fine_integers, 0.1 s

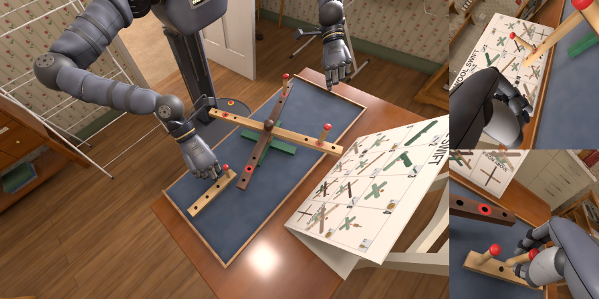R 569 -386 118, 11 -3 -99, 98 -13 11, 8, tips 15 33 124, 23 56 125, 6 55 126, -10 42 58, -22 41 53. L 630 100 141, 38 -8 -92, -55 78 -30, 0, tips 21 -44 80, 18 -48 124, 6 -44 75, -10 -40 67, -22 -39 60. Base. Camera 835 -472 659, -47 26 -85, 66 73 -14
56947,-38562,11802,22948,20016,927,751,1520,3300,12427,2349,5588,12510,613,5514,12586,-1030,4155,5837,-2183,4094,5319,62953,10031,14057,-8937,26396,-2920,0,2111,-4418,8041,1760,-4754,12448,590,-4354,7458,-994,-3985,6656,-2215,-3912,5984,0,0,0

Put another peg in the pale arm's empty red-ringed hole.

54989,-36226,15115,20352,21194,1580,0,1611,3996,12269,2266,5220,12372,582,5196,12391,-1051,4175,5818,-2145,4094,5305,62919,10050,14086,-8936,26390,-2922,0,2107,-4428,8048,1679,-4742,12425,586,-4293,7481,-996,-3985,6647,-2212,-3920,5984,0,0,-2
